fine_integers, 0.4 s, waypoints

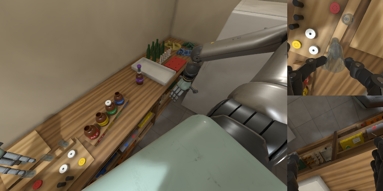R 361 -502 1098, 0 -1 -100, 0 100 -1, 126, tips 0 -75 145, 23 74 147, 0 74 147, -23 74 147. L 467 446 1117, 0 0 -100, 76 66 0, 29, tips 0 25 145, 23 -83 143, 0 -22 146, -23 -86 142. Base. Camera 118 -39 1659, 52 -32 -79, -52 -85 0
36050,-50215,109773,-14,-31390,182,12610,0,-7531,14509,2303,7364,14673,0,7364,14674,-2303,7364,14674,46657,44641,111691,-13035,-28578,-76,2945,0,2526,14455,2303,-8262,14316,0,-2189,14609,-2303,-8563,14223,0,0,0

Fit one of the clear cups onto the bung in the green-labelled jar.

36034,-50208,109769,-6,-31385,-44,12610,0,-7528,14510,2303,7361,14675,0,7361,14675,-2303,7360,14675,49458,35169,112606,-13079,-28561,131,1463,0,1573,14121,2303,-7917,14438,0,-584,14102,-2303,-8863,14021,2,6,7
